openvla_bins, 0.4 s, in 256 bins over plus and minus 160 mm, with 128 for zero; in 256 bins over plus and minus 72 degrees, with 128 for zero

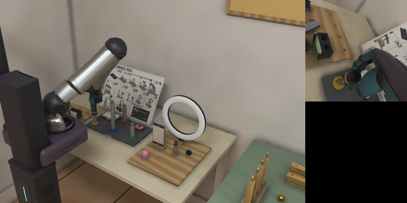R -345 42 1869, -3 87 49, -17 -49 86, 23, tips 15 26 124, 24 64 125, 6 64 124, -10 43 56, -22 42 51. Base. Camera 1781, 2 -88 -47

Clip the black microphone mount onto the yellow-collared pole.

128 135 131 128 128 128 22 128 128 128 128 128 128 128 128 128 128 128 128 128 128 128 128 128 128
